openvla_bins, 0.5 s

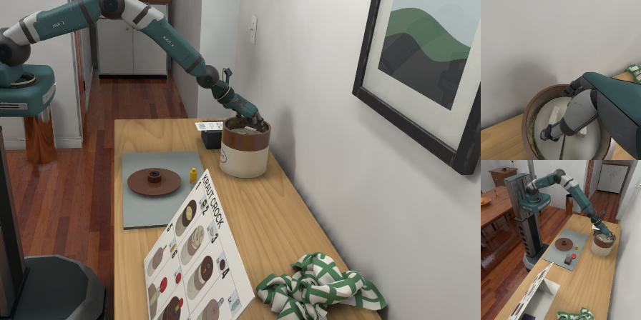R 37 -133 1574, 20 50 84, 82 38 -42, 54, tips 15 0 125, 15 94 126, 6 44 71. Base. Camera 775, 8 -89 -46

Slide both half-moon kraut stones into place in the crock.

127 121 122 83 85 96 154 128 128 128 128 128 128 128 128 128 128 128 128
